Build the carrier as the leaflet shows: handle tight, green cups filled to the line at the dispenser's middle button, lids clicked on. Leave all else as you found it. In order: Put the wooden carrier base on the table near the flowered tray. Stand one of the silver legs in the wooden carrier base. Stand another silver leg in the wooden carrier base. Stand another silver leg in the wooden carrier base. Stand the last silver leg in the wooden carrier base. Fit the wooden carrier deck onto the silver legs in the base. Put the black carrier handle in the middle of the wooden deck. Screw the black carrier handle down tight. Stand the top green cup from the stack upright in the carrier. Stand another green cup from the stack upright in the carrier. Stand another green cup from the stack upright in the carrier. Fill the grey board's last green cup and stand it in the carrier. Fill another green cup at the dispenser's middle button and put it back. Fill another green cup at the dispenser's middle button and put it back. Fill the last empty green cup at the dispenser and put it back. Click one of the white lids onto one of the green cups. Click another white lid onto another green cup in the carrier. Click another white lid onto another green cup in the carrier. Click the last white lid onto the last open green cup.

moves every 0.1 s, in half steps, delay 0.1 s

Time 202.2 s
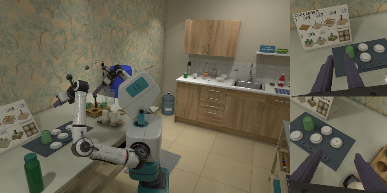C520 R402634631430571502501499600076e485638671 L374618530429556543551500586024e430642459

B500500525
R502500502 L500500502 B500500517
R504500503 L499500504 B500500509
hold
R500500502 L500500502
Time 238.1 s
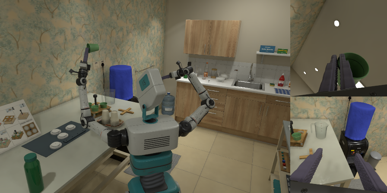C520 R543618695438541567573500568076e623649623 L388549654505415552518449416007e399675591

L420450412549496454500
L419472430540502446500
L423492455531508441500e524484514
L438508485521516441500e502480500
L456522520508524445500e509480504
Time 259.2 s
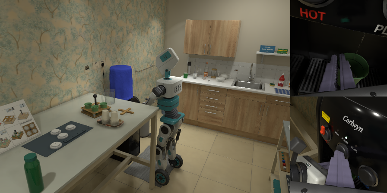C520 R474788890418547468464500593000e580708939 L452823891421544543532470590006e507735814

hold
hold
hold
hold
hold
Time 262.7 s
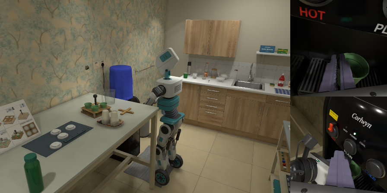C520 R480788887418547468464500593000e582706941 L452823891421544543532470590006e507735814

R479500504
R477500506
R481500507
R482500509
R480500511
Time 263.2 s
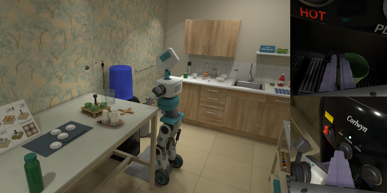C520 R475788889418547468464500593000e580707940 L452823891421544543532470590006e507735814

R482500509
hold
hold
hold
hold
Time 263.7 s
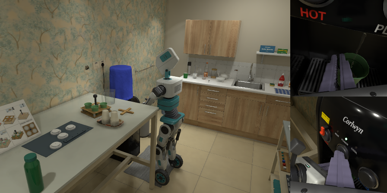C520 R473788890418547468464500593000e579708939 L452823891421544543532470590006e507735814

hold
hold
hold
hold
hold
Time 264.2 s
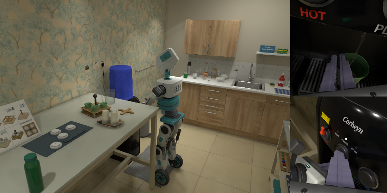C520 R473788890418547468464500593000e579708939 L452823891421544543532470590006e507735814

hold
hold
hold
hold
hold
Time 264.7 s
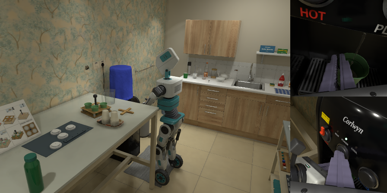C520 R473788890418547468464500593000e579708939 L452823891421544543532470590006e507735814

hold
hold
R507500497
R516500493
R518500491
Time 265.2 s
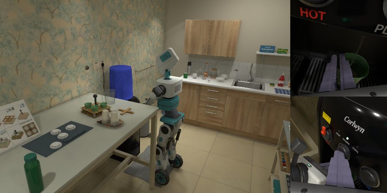C520 R474788889418547468464500593000e580708939 L452823891421544543532470590006e507735814

R525500488
R533500484
R540500481
R542500481
hold
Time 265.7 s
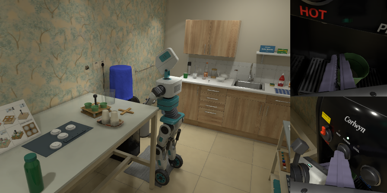C520 R474788889416546471467499594000e579707940 L452823891421544543532470590006e507735814

hold
R542500481496496501500
R540500479495500503500
R521492496499506508500
R500498500499506508500
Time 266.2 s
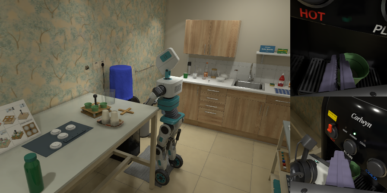C520 R479787887415545472469500595000e582708940 L453822891421544543532470590006e507735814

R498502500497508508500
R500500500497508508500
R498500498499508508500
R498500500499510508500
R498500498499510508500e497514491
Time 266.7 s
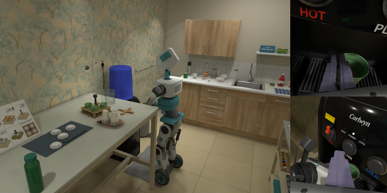C520 R479788887410538478476500597000e583712938 L452823891421544543532470590006e507735814

R498498500499510508500
R500500500
hold
hold
hold
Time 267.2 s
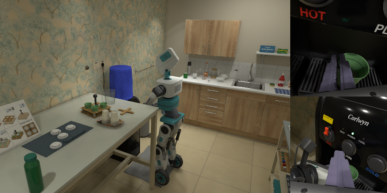C520 R479788887408534482481500598000e583715937 L452823891421544543532470590006e507735814

R489500504497506508500
R480502511496512513500
R482502509498508510500
R484500509
R482500509
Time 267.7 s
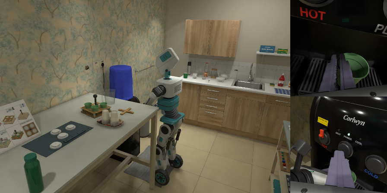C520 R475788888405528487486500599000e582719934 L452823891421544543532470590006e507735814

R482500509
R487500506
R491500504500502500500
hold
hold
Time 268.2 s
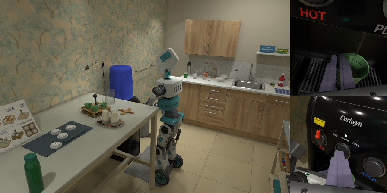C520 R473788889405527487487501599000e581719933 L452823891421544543532470590006e507735814

hold
hold
hold
hold
hold
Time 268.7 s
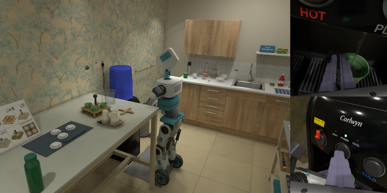C520 R473788890405527487487501599000e581719933 L452823891421544543532470590006e507735814

hold
hold
hold
hold
hold
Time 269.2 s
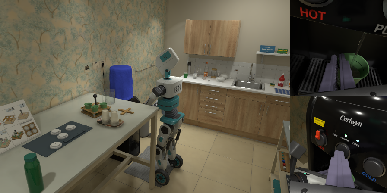C520 R473788889405527487487501599000e581719933 L452823891421544543532470590006e507735814

hold
R496500501
R504500499
R511500494
R513498494
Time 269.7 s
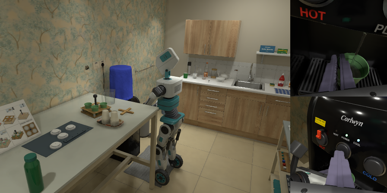C520 R474788889405527487487500599000e581720933 L452823891421544543532470590007e507735814

R516498493
R520500491
R522502490
hold
hold
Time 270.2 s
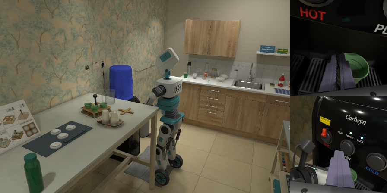C520 R479788887405528487487500599000e584720934 L452823891421544543532470590007e507735814

hold
R491498504e487494502
R480498509
R480500511
R482500509
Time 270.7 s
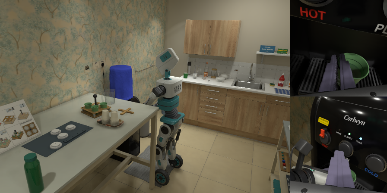C520 R476788888405528487487500599000e583719934 L452823891421544543532470590007e507735814

R484500507
R482500507
R487500506
hold
hold
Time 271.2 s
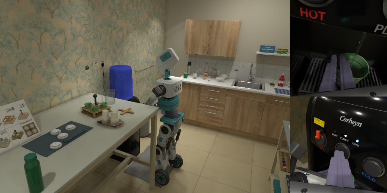C520 R473788890405528487487500599000e581719933 L452823891421544543532470590007e507735814

hold
hold
hold
hold
hold
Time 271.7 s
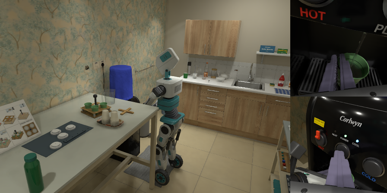C520 R473788890405528487487500599000e581719934 L452823891421544543532470590007e507735814

hold
hold
hold
hold
hold
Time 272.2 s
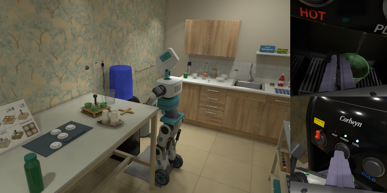C520 R473788890405528487487500599000e581719934 L452823891421544543532470590007e507735814

L500500500502500500500
hold
hold
R502500498
R511500494
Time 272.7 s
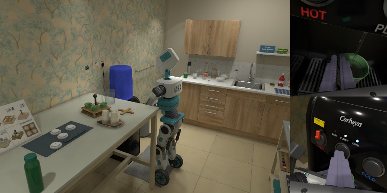C520 R473788890405528487487500599000e581719933 L452823891421544543532469590007e507736814

R516500493
R516500493
R520500491
R520500489
R513500494
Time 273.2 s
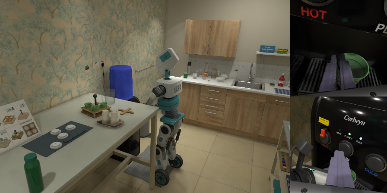C520 R478788887405528487487500599000e583719934 L452823891421544543532469590007e507736814

hold
hold
hold
hold
R529502509502500500500 L517496495
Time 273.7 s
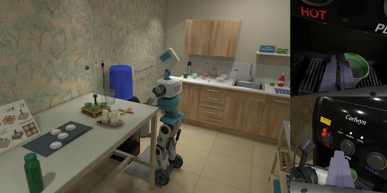C520 R479788887405528487487500599000e584720934 L452823891421544543532469590007e507736814

R558502527 L535492488e475494489
R565502557 L552486481
R554500583e549462531 L567480478
R550500594e545456531 L583470481500502500500
R549498598e544458524 L589458492500506502500
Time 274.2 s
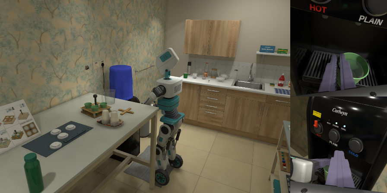C520 R493788901405528488487500599000e595714940 L466819886421544543532469590007e501735810

R551500599e543462520 L585438515502512502500
R551500599e536464517 L576422538502518502500
R552500597e534468512 L565412557500524500500
R550498594e537478507 L557406569500526500500
R543500585e530486503 L552402570502526500500
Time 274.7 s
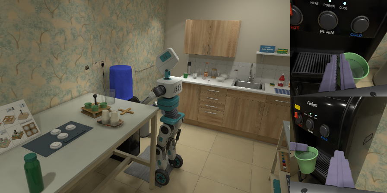C520 R507788928405528487487500599000e606704945 L487800894429544555546470583007e494729811

R536500568500500500500 L551398568502526500500
R519500538 L544392559502524500500
R506500513 L536388549502522500500
L526382535502518500500
L516378525500514502500e465432512
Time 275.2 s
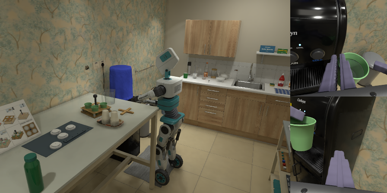C520 R513788940405528487486500599000e610701946 L499771910443544570563469571007e485715817

L504376511500508502500e466430508
L496376501502504500500e466432498
L489376494
L484376489502502500500
L482376485
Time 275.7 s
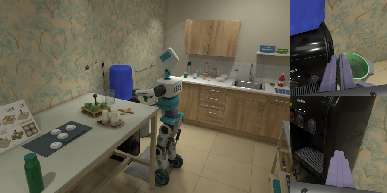C520 R513788940405528487487500599000e610701946 L499737911448544573568470567007e476696817

L482376485
L482376485
L482376485
L481376482
L478380478
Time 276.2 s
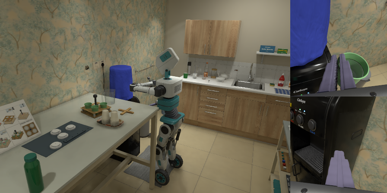C520 R513788940405528487487500599000e610701946 L494703907449544574569470566007e469679813

L472384464500498500500
L464392451500494500500
L457404433502490500500
L452418420502488500500
L446436407500486500500
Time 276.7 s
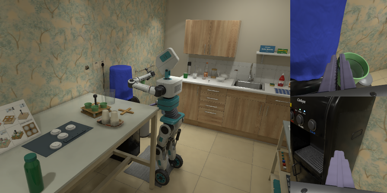C520 R513788940405528487486500599000e610701946 L485674893445544571566469569007e465663802

L439452397500484500500e485464406
L438462393500482500500e489460390
L439468389500482500500
L439470389500482500500
L437472389500482500500
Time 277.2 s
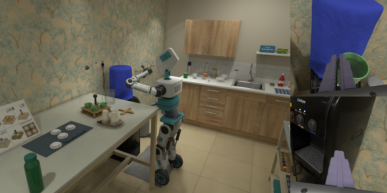C520 R513788940405528487486500599000e610702946 L469662864436544563555470578007e461655776

L437472387500480500500
L437470387500480500500
L439470389498482500500
L439470389500482500500
L439470387500482500500
